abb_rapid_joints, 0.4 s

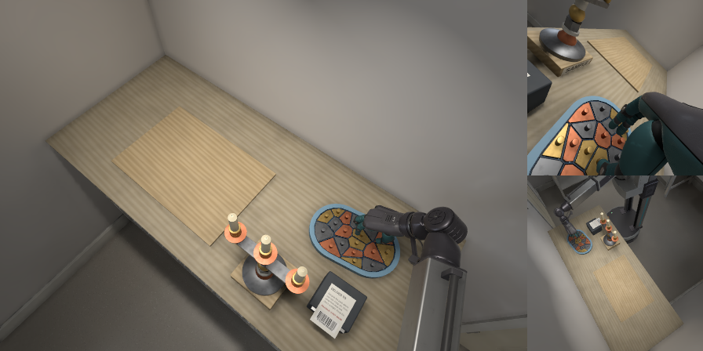R joints -22 89 257 37 -84 -85, 690 384 116, 1 0 -100, -25 97 0, 44, tips 15 18 121, 24 77 123, 7 77 123, -8 32 78, -18 32 70. Torso joints 695. Base. Camera 272 391 971, 34 35 -87, 72 -69 1
MoveAbsJ [-22.3,88.6,256.7,36.7,-84.1,-84.9], vmax, fine, tool0;
g_MoveTo 43.8;
Set_thumb [14.7,17.9,121.4];
Set_index [23.6,76.7,122.8];
Set_middle [6.8,76.6,122.5];
Set_ring [-8.5,31.8,78.2];
Set_little [-17.9,32.1,69.8];
Set_torso [695.2];
Set_base [0.0,0.0,0.0];

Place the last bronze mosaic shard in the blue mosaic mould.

MoveAbsJ [-19.9,92.5,240.5,36.7,-88.5,-84.5], vmax, fine, tool0;
g_MoveTo 43.9;
Set_thumb [14.7,17.6,121.4];
Set_index [23.6,76.2,122.9];
Set_middle [6.7,76.2,123.0];
Set_ring [-8.5,31.1,77.0];
Set_little [-17.7,32.2,70.4];
Set_base [0.0,-0.1,0.0];
